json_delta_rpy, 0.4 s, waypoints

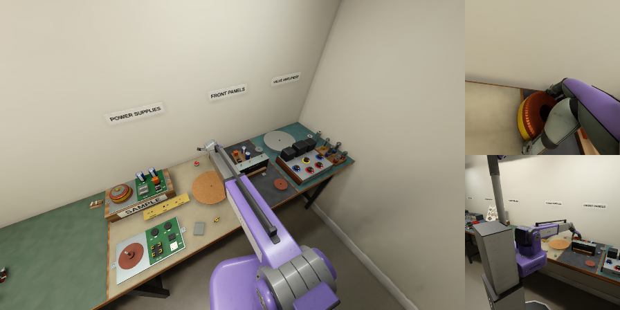R 829 145 23, 1 0 -100, 95 -31 1, 93, tips 15 -6 122, 21 105 119, 4 100 123, -12 97 119, -28 98 100. Base. Camera 36 158 836, 69 -12 -72, -17 -99 0

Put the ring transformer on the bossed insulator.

{"arm": {"position": {"x": -0.4, "y": 0.2, "z": -0.1}, "grip": 0.78, "thumb": {"thumb_x": 2.1, "thumb_y": 43.2, "thumb_z": -3.9}, "index": {"index_x": -0.5, "index_y": -22.5, "index_z": 5.0}, "middle": {"middle_x": 0.0, "middle_y": -14.0, "middle_z": 0.5}, "ring": {"ring_x": -1.0, "ring_y": -0.8, "ring_z": 0.0}, "little": {"little_x": -0.1, "little_y": -2.9, "little_z": 1.0}}, "base": {"forward": 0.1, "left": -0.1, "turn_left": 0.0}}
